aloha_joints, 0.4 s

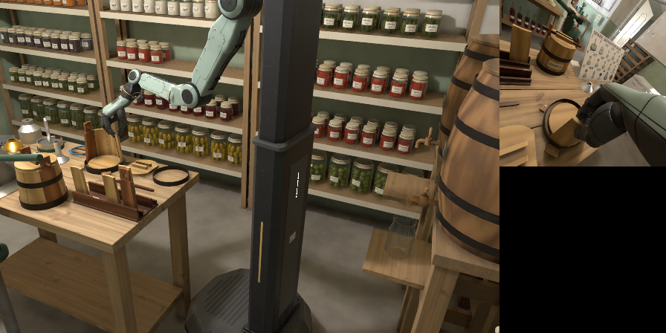R joints 3 25 71 31 -76 -59, 687 81 156, 0 -1 -100, 59 81 -1, 6, tips 20 43 149, 31 67 150, 8 69 149, -13 51 67. Torso joints 823. Base. Camera -713 1124 837, 49 -75 -45, -83 -56 3
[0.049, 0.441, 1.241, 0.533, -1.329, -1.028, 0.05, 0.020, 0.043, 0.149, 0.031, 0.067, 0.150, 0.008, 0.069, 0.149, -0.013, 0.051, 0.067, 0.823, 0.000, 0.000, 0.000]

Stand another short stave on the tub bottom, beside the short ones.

[0.053, 0.440, 1.231, 0.540, -1.318, -1.040, 0.00, 0.022, 0.061, 0.143, 0.029, 0.058, 0.146, 0.007, 0.061, 0.146, -0.013, 0.051, 0.068, 0.823, 0.000, 0.000, 0.000]
